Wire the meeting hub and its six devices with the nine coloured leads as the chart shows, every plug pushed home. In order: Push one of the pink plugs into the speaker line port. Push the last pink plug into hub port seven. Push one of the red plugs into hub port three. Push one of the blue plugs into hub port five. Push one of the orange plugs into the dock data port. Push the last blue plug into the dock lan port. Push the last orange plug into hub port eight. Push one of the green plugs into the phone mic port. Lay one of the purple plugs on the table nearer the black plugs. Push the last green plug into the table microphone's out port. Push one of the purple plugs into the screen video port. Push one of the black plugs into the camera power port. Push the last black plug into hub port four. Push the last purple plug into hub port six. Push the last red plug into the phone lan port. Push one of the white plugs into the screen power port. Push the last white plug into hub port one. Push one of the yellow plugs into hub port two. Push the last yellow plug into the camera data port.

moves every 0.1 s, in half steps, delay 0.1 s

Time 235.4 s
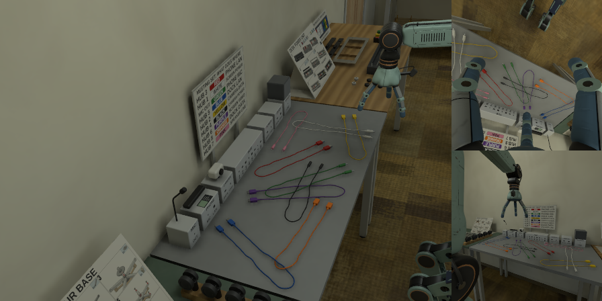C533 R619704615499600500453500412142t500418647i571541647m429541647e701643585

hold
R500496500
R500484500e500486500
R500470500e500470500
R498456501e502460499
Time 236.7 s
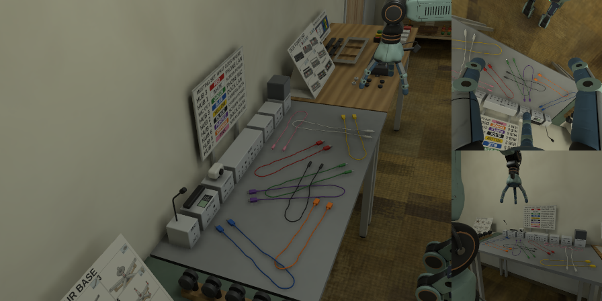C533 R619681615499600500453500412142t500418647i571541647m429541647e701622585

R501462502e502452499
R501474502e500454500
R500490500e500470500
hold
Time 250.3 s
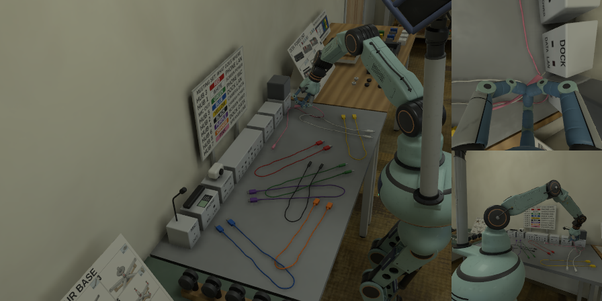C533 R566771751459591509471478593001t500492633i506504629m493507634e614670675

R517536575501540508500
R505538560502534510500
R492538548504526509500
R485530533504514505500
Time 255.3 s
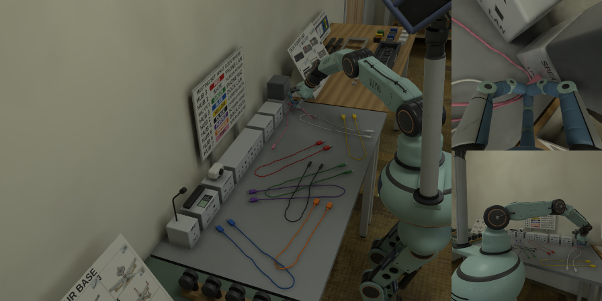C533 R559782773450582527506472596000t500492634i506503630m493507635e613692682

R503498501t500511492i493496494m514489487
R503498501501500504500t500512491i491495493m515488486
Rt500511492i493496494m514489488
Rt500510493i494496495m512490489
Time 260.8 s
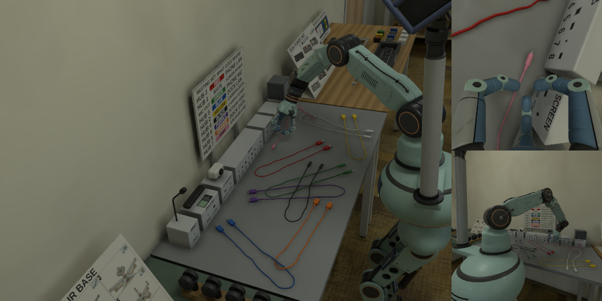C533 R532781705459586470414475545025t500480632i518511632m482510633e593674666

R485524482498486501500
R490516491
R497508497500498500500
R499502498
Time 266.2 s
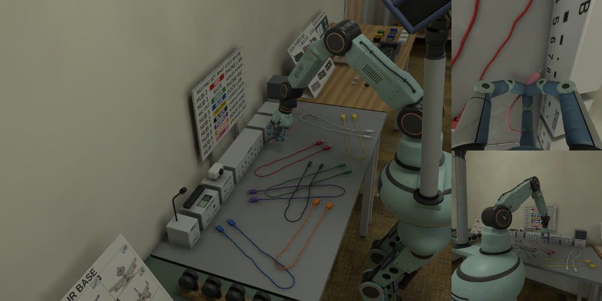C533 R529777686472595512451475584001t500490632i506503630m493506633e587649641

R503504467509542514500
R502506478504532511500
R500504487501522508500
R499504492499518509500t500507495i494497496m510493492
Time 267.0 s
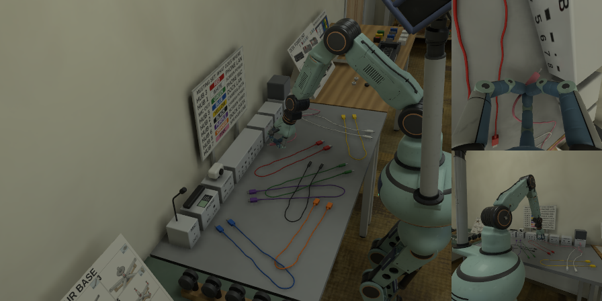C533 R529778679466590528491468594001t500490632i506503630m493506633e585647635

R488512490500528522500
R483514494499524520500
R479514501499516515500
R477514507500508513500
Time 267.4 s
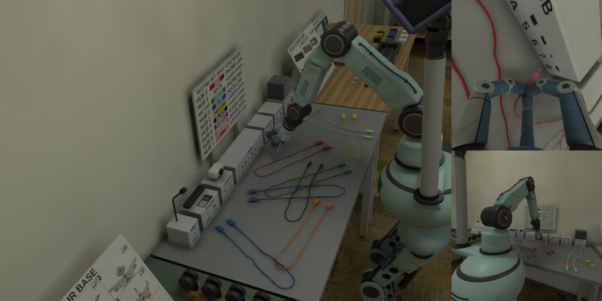C533 R525781678459585533512468594001t500490632i506503630m493506633e582650635

R479508508501504508500
R489504504
R496502501
hold
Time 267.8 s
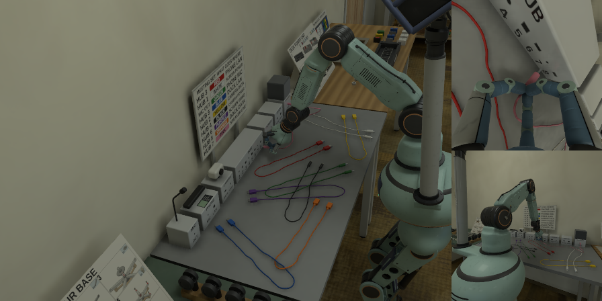C533 R522782679457583534514469594001t500490632i506503630m493506633e580652636

hold
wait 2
R495500504501500502500
R489500506500500504500
R488500507498500507500
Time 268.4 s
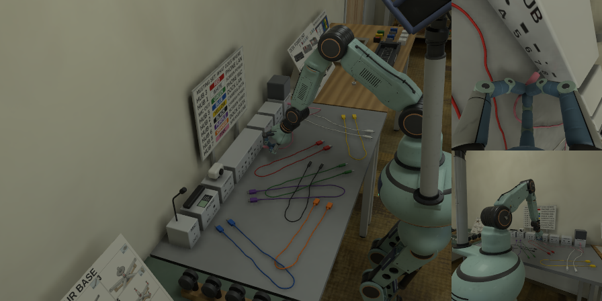C533 R521782680455583534515469594001t500490632i506503630m493506633e580653636

R489500506498500507500
R491500505498500505500
R493500503
R491500504
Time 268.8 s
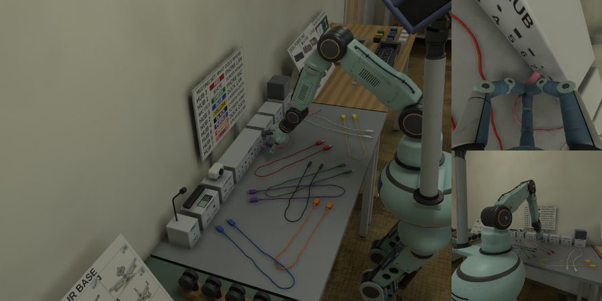C533 R519782681452581533516471594001t500490632i506503630m493506633e580654637

R489500504
hold
hold
Rt500508494i493496495m511492491
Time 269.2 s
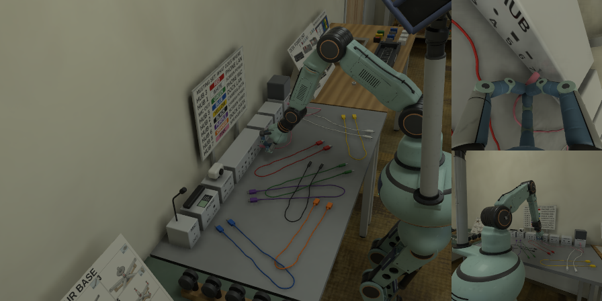C533 R518782681452581533516471594001t500490632i506503630m493505633e580654637

Rt500509494i492496494m512491490
Rt500510493i490495493m514491489
R495500504
R491500505
R489500506t500511492m514491488
R489502504
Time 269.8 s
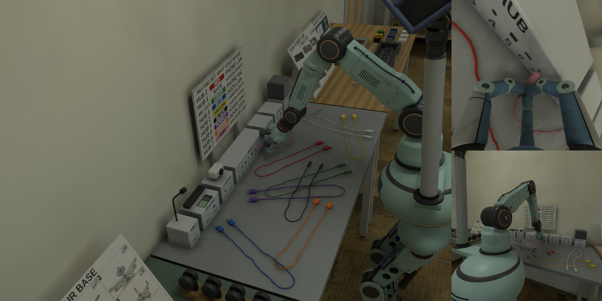C533 R517782682453582533516471594001t500490633i506503630m493505633e579655637

R487500505
R486500507
R484500508
R484500508
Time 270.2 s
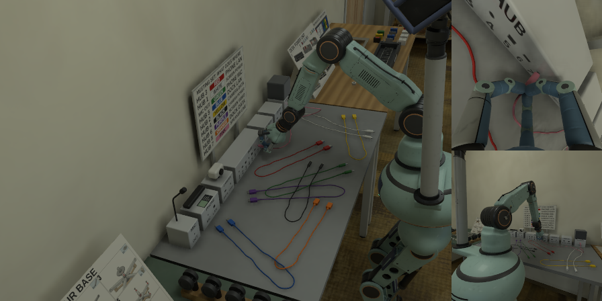C533 R515782683453582533516471594001t500490633i505502630m493505633e579655638

R486500507
R482500509
R478500510
R498502501500500500500
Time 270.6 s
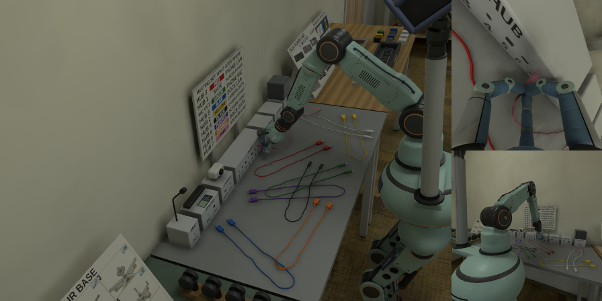C533 R515782683453582533516471594000t500490633i505502629m492505633e578656638

R499500503
hold
hold
hold
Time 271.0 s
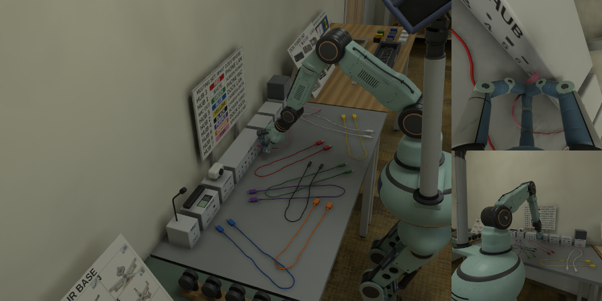C533 R515782683453582533515471594000t500490633i505502630m492505633e579655638

hold
R498500501503502501500
R502500499
hold
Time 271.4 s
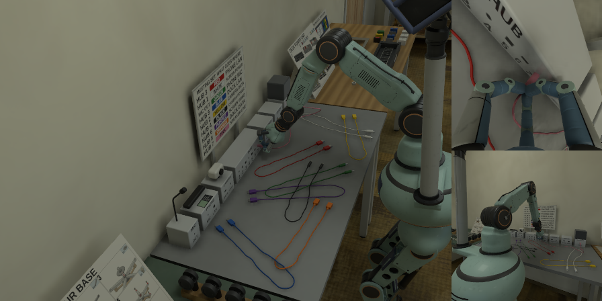C533 R515782683453581534516470594000t500490633i505502630m492505633e579655637

Rt500510493i492496494m513492489
Rt500508495i494497496m511493492
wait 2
Rt500505496i497499498m507495494
Rt500499498i504503501m499499497
Rt500494499i508505502m494502499
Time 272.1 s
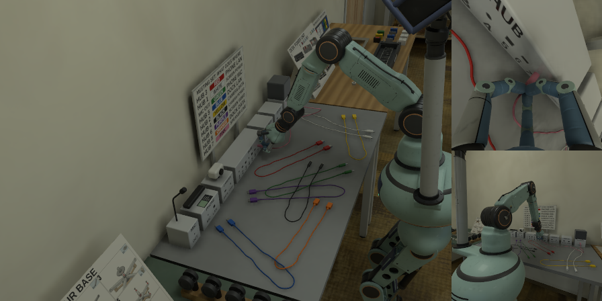C533 R515782683453581534516470594001t500490633i506502630m493505634e579655637

Rt500494500i508505503m493503500
Rt500495501i507504503m494503501
Ri505504502
Ri501501500m499500500
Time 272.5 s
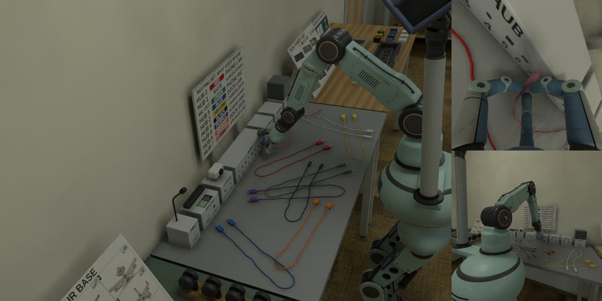C533 R515782683453581534517470594016t500484633i514508633m486508633e579655637

R500498500t500496500i504502500m496502500
R504492499i504502500
R511486494
R522478490
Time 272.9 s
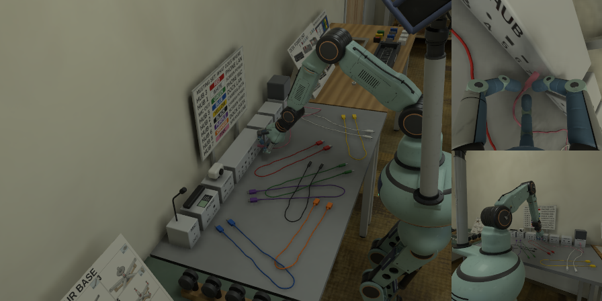C533 R516781682453581534517470594023t500480633i517510633m483510633e580654637

R534472487497504499500
R544472492496514500500
R554478495494526502500
R558486500495536504500
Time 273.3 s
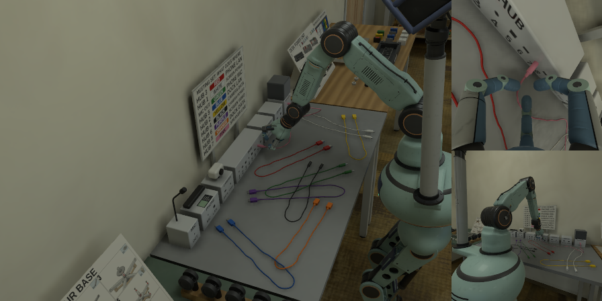C533 R524776680455582536523472593025t500480633i518510633m482510633e584646634

R559490504495544504500i499500500
R557496509497548503500
R557500511499550503500
R555500511501552502500
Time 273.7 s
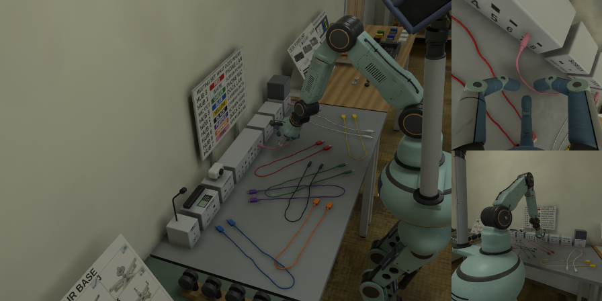C533 R537774682466582546553477581025t500480633i518510633m482510633e587643632

R551502511502552499500
R550506513501552497500
R548508514499552498500
R546508515499554498500
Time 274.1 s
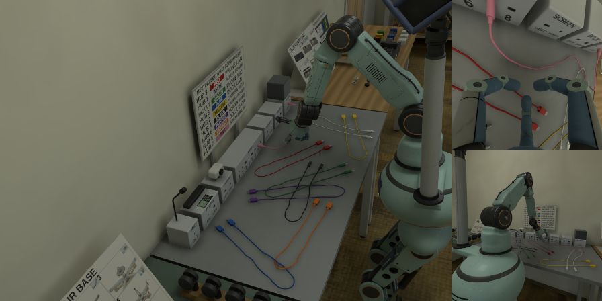C533 R549775685485582556580477555025t500480633i517510633m482510633e585643631

R542508514499554498500
R539508513499554498500
R537510514497554499500
R535512515494554500500
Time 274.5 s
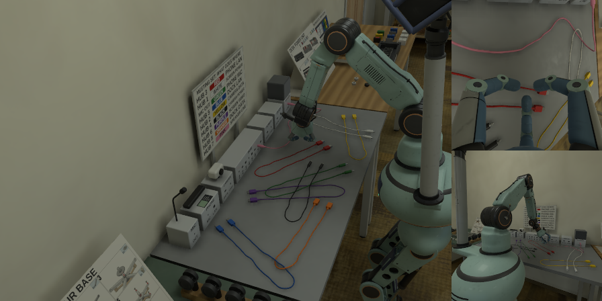C533 R559776688508582556595477520025t500480633i517510633m482510633e583646633

R533512515493556503500
R531512514491554504500
R528514513489552504500
R524516512489550504500
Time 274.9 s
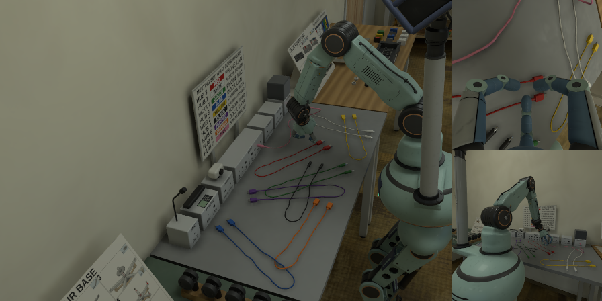C533 R566779690526586543596480483025t500480633i517510633m482510633e583650638

R519516510489546506500
R516516509489538506500
R514516508491530504500
R511518507493522503500
